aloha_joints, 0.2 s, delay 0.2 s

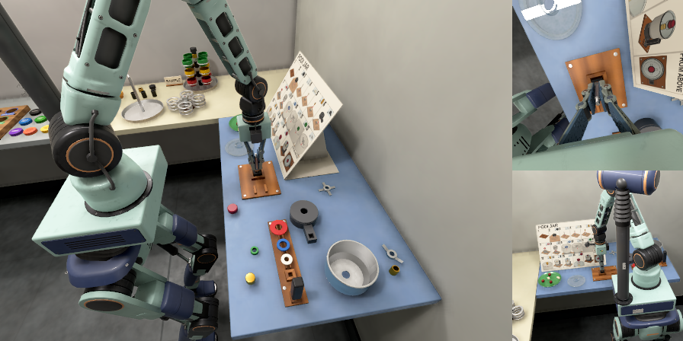R joints -29 32 1 123 -1 24 -62, 375 195 864, 0 0 -100, 100 3 0, 10. Torso joints 387. Base. Camera 320 -415 1435, 6 71 -70, 99 -14 -5
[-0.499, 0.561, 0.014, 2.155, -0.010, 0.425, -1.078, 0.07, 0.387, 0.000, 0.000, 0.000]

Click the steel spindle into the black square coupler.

[-0.500, 0.616, 0.014, 2.147, -0.014, 0.379, -1.074, 0.00, 0.387, 0.000, 0.000, 0.000]
